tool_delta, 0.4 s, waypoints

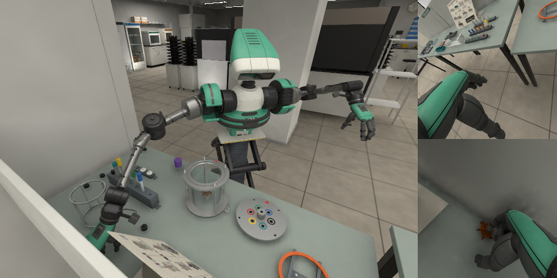R -355 676 349, -1 100 -1, -53 -1 -85, 35, tips 15 12 124, 15 81 125, 6 43 74, -10 41 66, -22 39 59. L 692 440 798, 0 100 0, -22 0 98, 96, tips 15 12 123, 21 -106 124, 4 -106 125, -13 -107 122, -28 -104 102. Base. Camera 703, 0 51 86, 100 1 0

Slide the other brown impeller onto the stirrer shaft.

R499497503500500500501t500500501i500502500m500500500r500500500l501500500 L501499500500500500500t500500500i500500500m500500500r500500500l500500500 B500500500
